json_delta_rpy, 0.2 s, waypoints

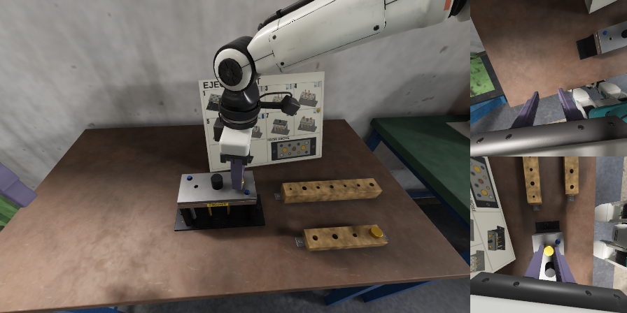R 432 -9 153, -1 0 -100, -99 16 1, 26. L 318 356 259, 0 0 -100, -10 -100 0, 50. Base. Camera 151 0 508, 71 0 -71, 0 -100 0

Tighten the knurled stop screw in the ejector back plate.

{"right": {"position": {"x": 0.7, "y": -1.0, "z": 1.1}, "rotation": {"roll": 0.0, "pitch": -0.5, "yaw": 0.5}, "grip": 0.32}, "left": {"position": {"x": 0.1, "y": -0.2, "z": 0.1}, "rotation": {"roll": 0.0, "pitch": 0.1, "yaw": 0.0}, "grip": 0.40}, "base": {"forward": -0.1, "left": 0.0, "turn_left": 0.0}}
